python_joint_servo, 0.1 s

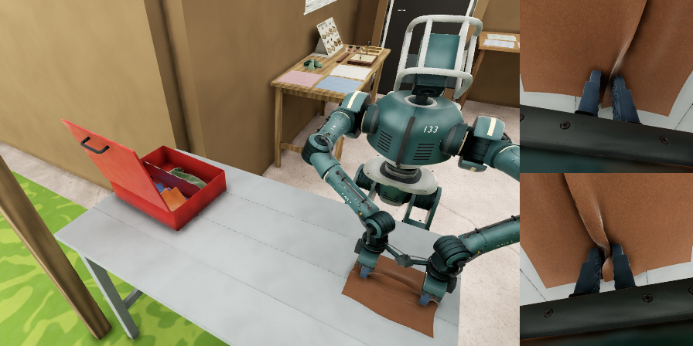R joints 92 3 -107 69 98 -75 -25, 500 31 13, 0 0 -100, 100 1 0, 16. L joints 100 38 -118 92 98 -68 -39, 496 201 13, 0 -1 -100, -100 -1 0, 16. Torso joints 358. Base. Camera 1144 82 833, -66 -45 -60, -55 84 -2
right.servo_j([1.603, 0.048, -1.869, 1.211, 1.710, -1.302, -0.441])
right.gripper.move(0.016)
left.servo_j([1.753, 0.660, -2.063, 1.603, 1.719, -1.184, -0.679])
left.gripper.move(0.016)
torso.move(0.358)
base.move(0.000, 0.000, 0.000)

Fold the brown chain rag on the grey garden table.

right.servo_j([1.600, 0.047, -1.871, 1.208, 1.709, -1.300, -0.442])
left.servo_j([1.750, 0.662, -2.065, 1.603, 1.716, -1.180, -0.680])
left.gripper.move(0.015)
